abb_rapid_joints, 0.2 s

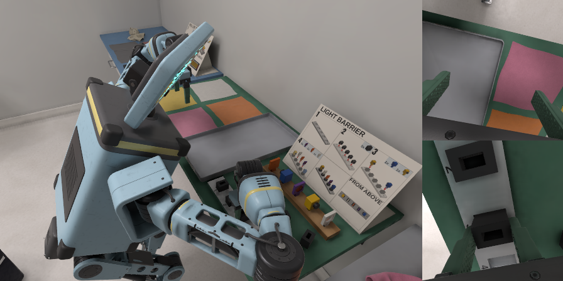R joints 126 64 -102 136 -94 84 -17, 365 -259 43, -1 -1 -100, 100 0 -1, 44. L joints 144 55 -72 126 -56 110 -101, 346 236 285, 1 0 -100, 1 100 0, 110. Torso joints 348. Base. Camera 4 -721 830, 35 70 -62, 89 -45 0
T_ROB_R: MoveAbsJ [126.3,64.0,-102.0,136.4,-93.6,84.0,-17.4], vmax, fine, tool0;
T_ROB_R: g_MoveTo 43.7;
T_ROB_L: MoveAbsJ [144.0,55.3,-71.9,126.1,-56.3,109.9,-101.4], vmax, fine, tool0;
T_ROB_L: g_MoveTo 110.0;
Set_torso [348.5];
Set_base [0.0,0.0,0.0];

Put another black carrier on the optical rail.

T_ROB_R: MoveAbsJ [126.5,64.1,-103.0,136.4,-94.1,83.3,-17.4], vmax, fine, tool0;
T_ROB_R: g_MoveTo 37.7;
T_ROB_L: MoveAbsJ [144.2,55.3,-71.9,126.0,-56.2,110.0,-101.3], vmax, fine, tool0;
Set_torso [347.0];
Set_base [0.0,0.1,0.0];
